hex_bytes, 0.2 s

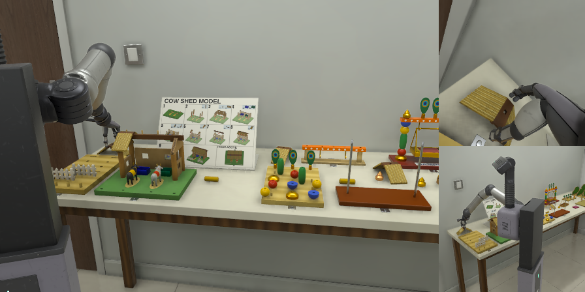R -478 459 1477, 0 100 0, 35 0 94, 67, tips 13 0 105, 20 79 105, 6 79 105, -9 34 56. Base. Camera 1296, -1 32 95, 100 3 0

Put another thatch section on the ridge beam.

7FC8058128008008002A4800800800800800800800800800800800800800800800
